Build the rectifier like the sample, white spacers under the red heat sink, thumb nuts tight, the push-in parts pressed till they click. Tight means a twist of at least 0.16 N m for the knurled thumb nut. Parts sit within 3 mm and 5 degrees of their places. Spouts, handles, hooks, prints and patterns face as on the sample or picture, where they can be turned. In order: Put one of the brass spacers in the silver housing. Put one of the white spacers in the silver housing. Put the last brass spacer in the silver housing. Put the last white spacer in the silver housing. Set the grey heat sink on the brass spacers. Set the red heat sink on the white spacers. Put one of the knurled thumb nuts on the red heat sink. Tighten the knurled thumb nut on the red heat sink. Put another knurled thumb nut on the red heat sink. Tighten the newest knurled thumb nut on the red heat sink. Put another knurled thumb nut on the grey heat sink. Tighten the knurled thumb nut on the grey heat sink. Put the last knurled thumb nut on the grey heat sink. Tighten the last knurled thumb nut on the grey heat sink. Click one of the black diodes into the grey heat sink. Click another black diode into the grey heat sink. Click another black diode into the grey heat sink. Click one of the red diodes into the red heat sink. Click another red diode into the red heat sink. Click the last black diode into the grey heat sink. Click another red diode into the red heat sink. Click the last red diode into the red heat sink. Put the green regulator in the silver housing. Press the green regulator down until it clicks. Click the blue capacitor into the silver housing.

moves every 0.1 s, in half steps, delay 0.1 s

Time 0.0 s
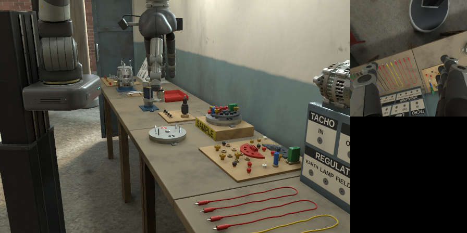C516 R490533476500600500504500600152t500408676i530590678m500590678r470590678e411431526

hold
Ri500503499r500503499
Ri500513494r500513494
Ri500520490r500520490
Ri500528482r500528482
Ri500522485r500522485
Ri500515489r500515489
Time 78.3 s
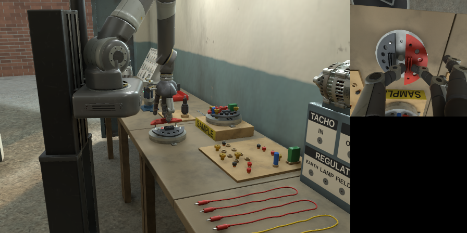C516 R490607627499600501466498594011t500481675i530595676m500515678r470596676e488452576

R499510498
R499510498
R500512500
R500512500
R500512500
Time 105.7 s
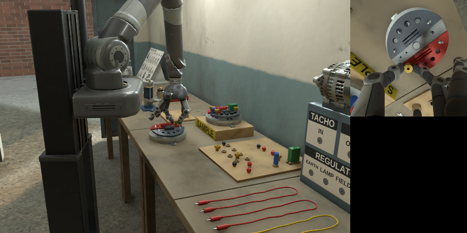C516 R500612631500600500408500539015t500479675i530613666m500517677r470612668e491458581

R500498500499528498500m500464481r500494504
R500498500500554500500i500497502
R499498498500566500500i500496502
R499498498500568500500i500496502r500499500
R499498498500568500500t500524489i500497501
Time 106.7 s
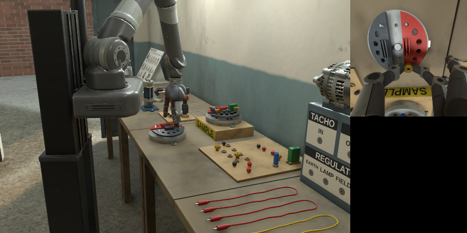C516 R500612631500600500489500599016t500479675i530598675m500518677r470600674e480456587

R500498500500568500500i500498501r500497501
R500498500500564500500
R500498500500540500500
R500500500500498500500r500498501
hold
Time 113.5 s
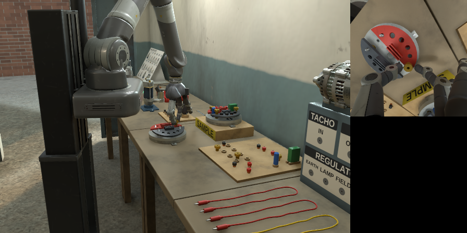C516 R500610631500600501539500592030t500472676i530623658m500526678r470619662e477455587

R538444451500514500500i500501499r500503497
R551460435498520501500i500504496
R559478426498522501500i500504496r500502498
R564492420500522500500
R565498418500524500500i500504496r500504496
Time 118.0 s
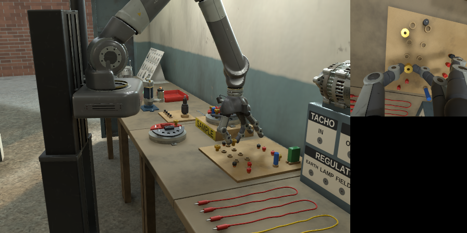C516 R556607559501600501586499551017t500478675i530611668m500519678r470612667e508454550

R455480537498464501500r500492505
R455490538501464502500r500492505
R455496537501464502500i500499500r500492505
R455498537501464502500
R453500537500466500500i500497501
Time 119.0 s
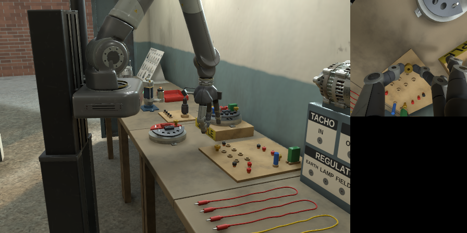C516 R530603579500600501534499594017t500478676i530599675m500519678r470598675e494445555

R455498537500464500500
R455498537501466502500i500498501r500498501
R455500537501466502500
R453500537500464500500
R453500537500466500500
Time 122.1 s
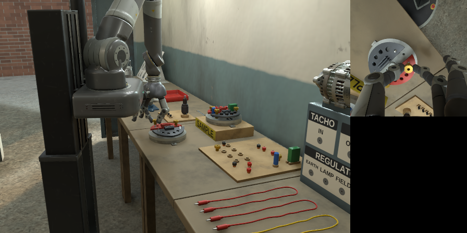C516 R476608622500600500411500546017t500478676i530595676m500519678r470595677e475449581

R500512500
R500508500
R500504500500506500500
R500502500500536500500
R500502500500568500500
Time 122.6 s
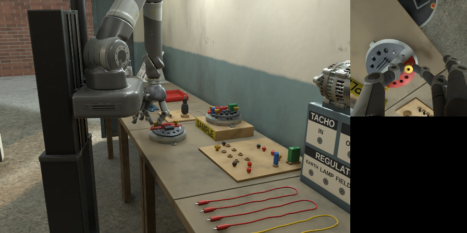C516 R476611622500600500414500552017t500479676i530595676m500519678r470595677e474451584

R500502500499584498500
R502502499499586498500
R502502499500586500500
R501502498500586500500
R501500498500586500500
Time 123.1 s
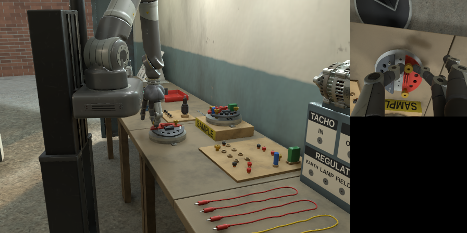C516 R476611622500600500469500595017t500479676i530595676m500519678r470595677e468450586

R501500498500586500500
R501502498500586500500
R501502498500580500500
R501500498500550500500
hold
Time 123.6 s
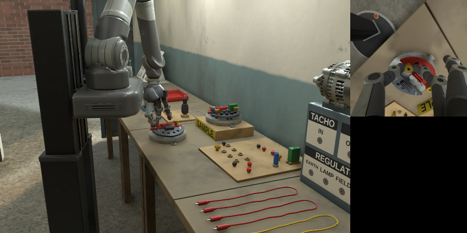C516 R476611622500600500551500586017t500479676i530595676m500519678r470595677e461450588

hold
Rt500506498i500499500m500489496
Rt500502499i500499500m500496499
Rt500499500i500501500m500501500
Rt500498500i500501500m500502500
Rt500497500m500503500
Rt500495500m500504500
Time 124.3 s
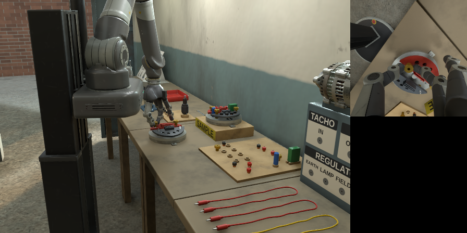C516 R476611622500600500554500584022t500477676i530596676m500522678r470595677e461450588

Rt500494500i500514492m500506500r500514492
Ri500521487r500517491
Ri500520487r500517490
Rt500498500i500516489r500515490
Ri500510492r500507494
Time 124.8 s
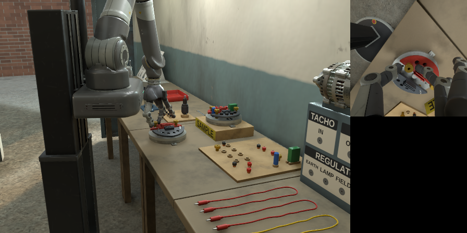C516 R476611622500600500554500584033t500471676i530615665m500527678r470613667e461450588

Ri500507494r500508493
R501498502r500506495
R504492507r500505496
R505486515i500501499
R493490533500494500500r500505496
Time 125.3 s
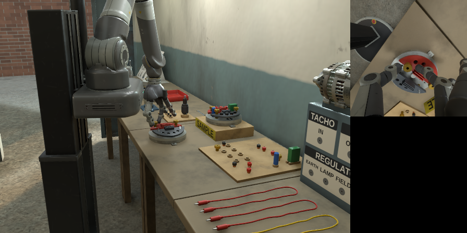C516 R477610623500600500554500584034t500470676i530624657m500528678r470617664e461450588

R485496548500488500500r500505496
R503500553499486498500r500505496
R528502546499486498500t500503500r500505495
R546502515500486500500t500504500
R554502484502484499500
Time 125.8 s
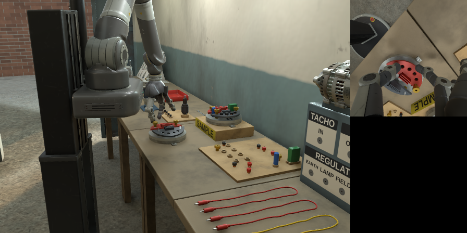C516 R478609635500600500544500590036t500469676i530624657m500528678r470623659e460453591

R532502455500484500500
R500502446500486500500
R467500460500486500500t500498500
R446500481500486500500t500496500
R443502511500486500500e466500510
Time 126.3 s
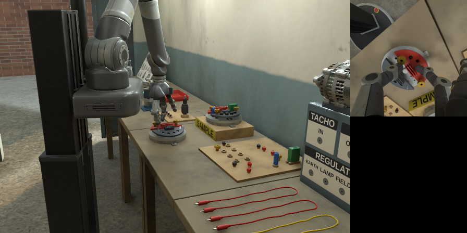C516 R480609625500600500531500595032t500472676i530624657m500528678r470625657e465450587

R456504540500486500500t500498500e468508520
R484502553500486500500
R515502552500486500500
R540502530502486499500t500504500
R555502502502486499500
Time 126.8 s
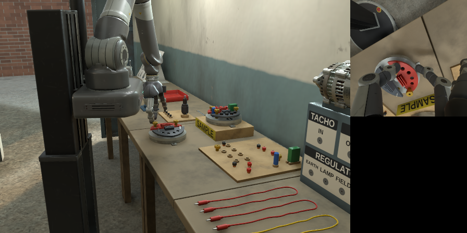C516 R475609635500600500517500599035t500470676i530624657m500528678r470625657e461453591

R547502467500484500500t500502500
R518500447501484502500t500499500
R479500450500484500500
R454500466500486500500t500496501
R442502494500486500500t500496501
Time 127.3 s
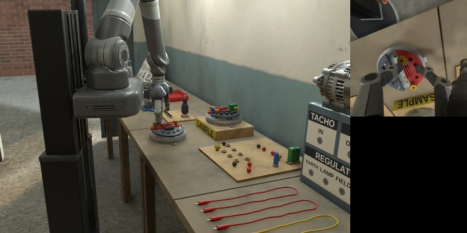C516 R479609626500600500504500600032t500472675i530624657m500528678r470625657e467451587

R447502526500486500500t500498501
R471502548500486500500
R498502555500486500500
R530502539500486500500t500504500
R553502516502486499500
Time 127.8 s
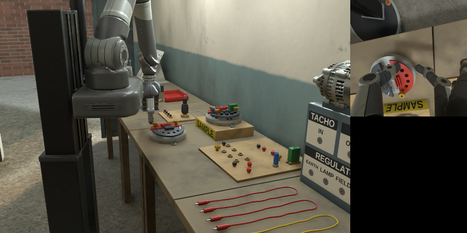C516 R471609634500600499490501600037t500468676i530624657m500528678r470625657e462452590

R555502482502484499500t500501500
R531500455502484501500
R493498448500486500500
R465500454500486500500t500497501
R446502481500486500500t500496501
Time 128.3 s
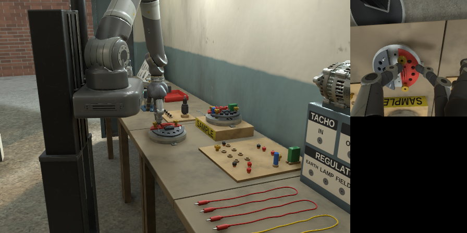C516 R478609626500600500476500597032t500472676i530624657m500528678r470625657e468451586

R443504511500486500500
R459502537500486500500
R484502553500486500500t500502499
R518502547500486500500t500504499
R547502532502484499500
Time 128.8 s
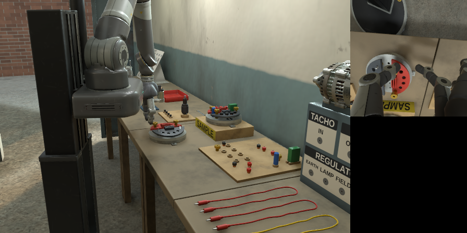C516 R468609632500600499464501593037t500468676i530624657m500528678r470625657e463451589

R558500497502484501500t500501500
R540500465501486502500
R508498450500486500500
R477498451500486500500t500497501
R455500470500486500500t500497501
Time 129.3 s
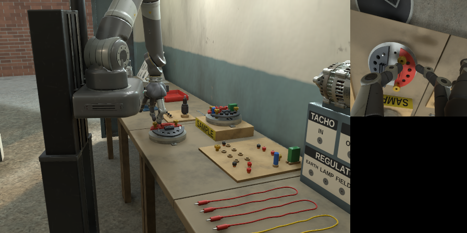C516 R477609627500600500451500587032t500472675i530624657m500528678r470625657e471451586

R443502492500486500500
R451502523500486500500t500499500
R470502547500486500500
R504500547500486500500e501514516
R535500540502484499500t500503499e519512509
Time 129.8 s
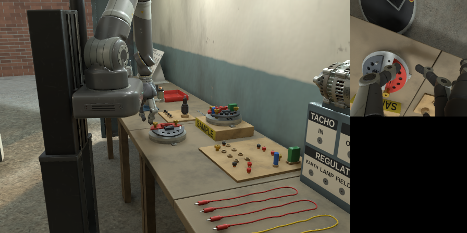C516 R467609631500600500439501579035t500469676i530624657m500528678r470625656e465451588

R548502508501484502500e534506496
R543500477501486502500e531498485
R520500454502486499500e517490478
R493500448502486499500t500496502
R467500460500486500500t500496502
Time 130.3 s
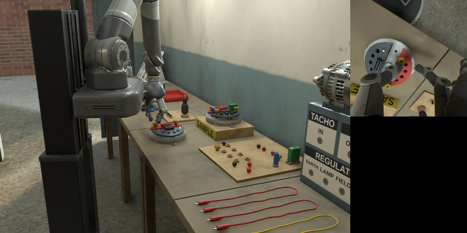C516 R475609627500600501429500570032t500473675i530624657m500528678r470625657e471451585

R451504477498486501500
R450504509500486500500t500498501
R460502533500486500500
R491500547500486500500t500501500
R524502547501486502500t500503500
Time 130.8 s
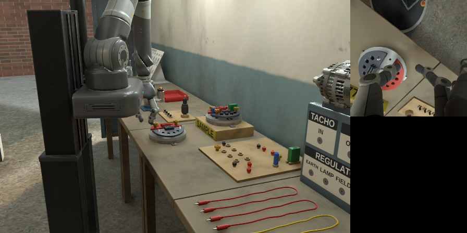C516 R464609627501600499419501559035t500469676i530624657m500528678r470625657e466450587

R550500527502484501500t500501500
R547502490502484501500
R530500462502486499500t500497500
R512500448500488500500
R508502458
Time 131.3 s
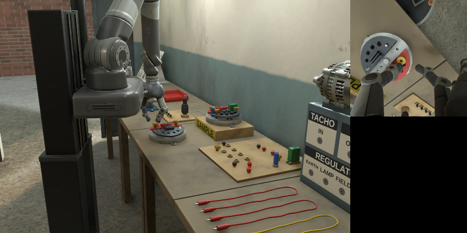C516 R474609627500600500412500548032t500472675i530624657m500528678r470625656e473451584

R515504479500498500500m500499500
R513512494t500506499i500498502m500491498r500498502
R503518497i500496504m500490497r500496504
R499512498t500504499i500500501m500493498r500500501
R500504500t500500501i500502498m500503501r500501499
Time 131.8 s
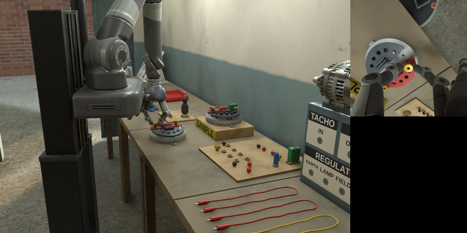C516 R476612622500600500411500546023t500475675i530622659m500520676r470623659e475451584

Ri500502498m500505502
Ri500502498m500505502r500502498
Ri500504496m500502501
hold
Rt500505500i500503497m500495500r500503497
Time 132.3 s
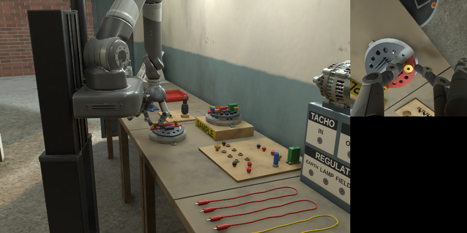C516 R476612622500600500411500546028t500473676i530622660m500525678r470623659e475451584

Rm500494500r500502498
Rt500506500
Rt500504499i500503497m500494498r500502498
Rt500514494i500500499m500479491r500499500
Rt500522490i500496503m500467483r500496504
Ri500494505m500469484r500493505
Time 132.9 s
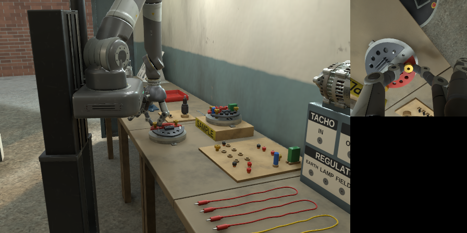C516 R476612622500600500411500546017t500478676i530619662m500519678r470619662e475451584

Rt500521491i500494504m500469485r500493505
Rt500522490i500496503m500467484r500492506
Rt500523490i500496502m500466483r500492505
Ri500494504r500492505
Ri500496503m500467484r500496502
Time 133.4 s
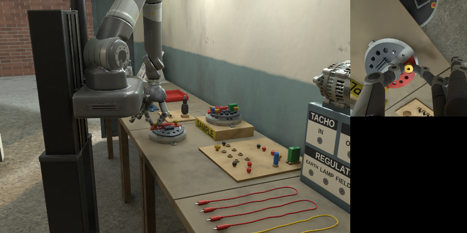C516 R476612622500600500412500547016t500479675i530609669m500518677r470608670e475452584

Ri500494503r500495503
Rt500522490i500497501r500495503
R498496501
Ri500496502m500468484r500497501
Ri500494503m500468485
Rt500522491m500469485r500498501
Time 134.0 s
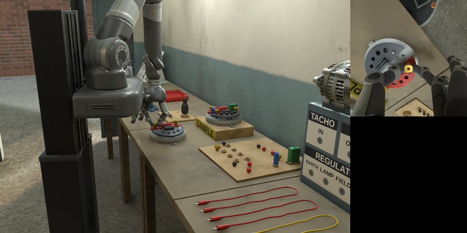C516 R476612622500600500412500547016t500479675i530603672m500518677r470600674e475452584

Ri500496502r500496501
R498498501500514500500t500521491i500496501m500470485r500496502
R498498501500538500500m500470486
R498496501500554500500t500520491i500498501m500471486r500498501
R500498500500560500500m500472487
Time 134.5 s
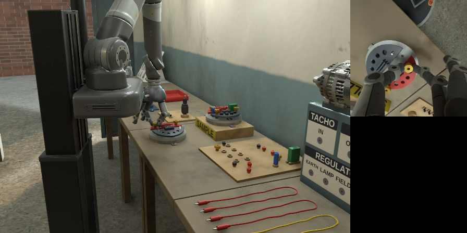C516 R476612622500600500419500558016t500479675i530595676m500518677r470596676e473451585

R499498498500562500500
R499498498500562500500
R498498501500562500500
R498498501500562500500t500519492m500473487
R500498500500560500500
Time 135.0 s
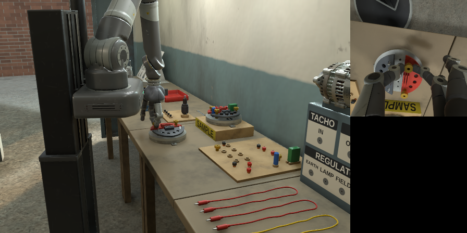C516 R476612622500600500465500594016t500479675i530595676m500518677r470594677e469451586

R500498500500560500500
R500498500500562500500m500472487
R498498501500562500500t500520491m500470486e469500509
R500498500499562498500t500521491m500469485
R506498498499562498500
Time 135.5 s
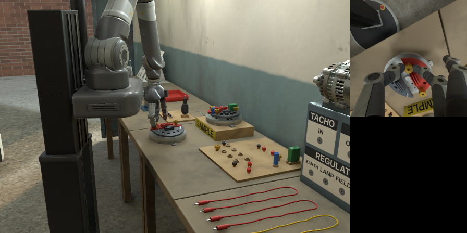C516 R475612623499600500523500597016t500479675i530595676m500518677r470594677e463451588

R508498498500548500500
R507500496500522500500t500519492m500470486
hold
hold
R500500500500500500500
